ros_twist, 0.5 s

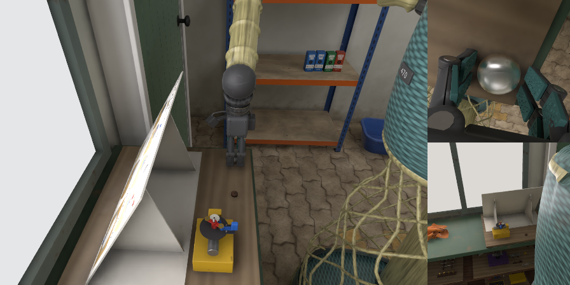R 544 -47 29, 0 -1 -100, 14 -99 1, 68. Camera 482 617 580, 15 -78 -61, -98 -19 0

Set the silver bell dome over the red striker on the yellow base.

twist: {linear: {x: -0.001, y: 0.000, z: -0.002}, angular: {x: 0.01, y: 0.00, z: 0.00}}
gripper: {position: 0.049}
